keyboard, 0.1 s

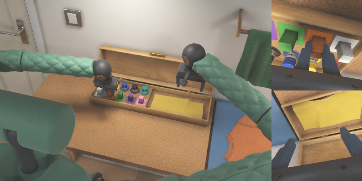R 235 878 1006, 8 97 25, -96 0 29, 90. L -129 1031 1137, 10 94 33, -96 0 28, 21. Base. Camera 1882, 0 67 74, 100 0 0

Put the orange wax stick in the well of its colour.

L> z11
